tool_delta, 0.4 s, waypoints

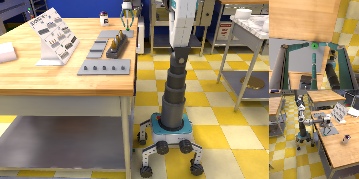R -71 487 1742, 0 100 0, 89 0 -45, 44, tips 0 -28 199, 25 14 200, -24 14 199. Base. Camera 1438, -1 56 83, 100 2 0

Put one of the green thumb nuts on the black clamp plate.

R500501524500500500501t500500500i500500500m500500500 B500500500
